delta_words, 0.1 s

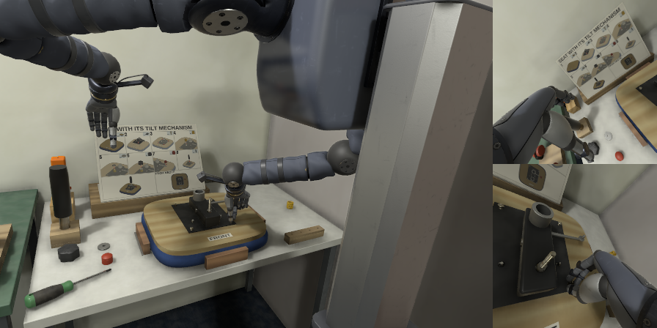R -10 503 932, 0 100 0, 13 0 99, 2, tips 15 38 125, 24 55 126, 6 54 125, -10 41 61, -22 41 55. L -365 233 837, 0 100 0, 47 0 -88, 96, tips 15 12 123, 21 -106 124, 4 -106 125, -13 -107 122, -28 -104 102. Base. Camera 589, 3 31 95, 100 -8 0

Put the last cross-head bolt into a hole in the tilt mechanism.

R right 1 down 2 away 1 tipaway 0 close 2t500506498i499497499m500499499r500499501l500500500 L right 0 tipaway 0 B500500500
